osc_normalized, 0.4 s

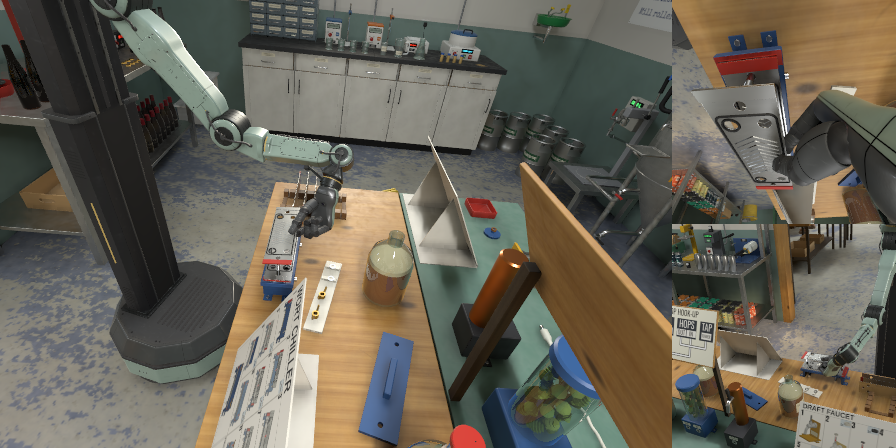R 602 -126 133, -41 -90 -17, 31 4 -95, 0, tips 19 48 148, 23 63 151, 8 54 76, -13 52 67. Base. Camera 870 -845 757, -16 78 -61, 96 27 9

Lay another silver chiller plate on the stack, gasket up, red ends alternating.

[0.000, -0.003, -0.015, -0.008, -0.025, -0.001, 1.00, 0.000, 0.000, 0.000, 0.000, 0.000, 0.000, 0.000, 0.000, 0.000, 0.000, 0.000, 0.000, 0.000, 0.000, 0.000]
